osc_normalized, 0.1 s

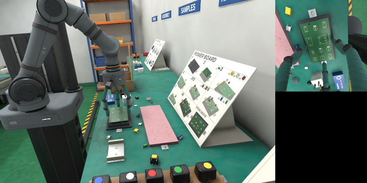R 65 394 32, 0 0 -100, 50 -86 0, 98. Base. Camera 775 440 396, -93 7 -36, 10 99 -7

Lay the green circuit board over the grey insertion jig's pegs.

[0.001, 0.000, -0.008, 0.000, 0.000, 0.000, -0.44, 0.000, 0.000, 0.000]
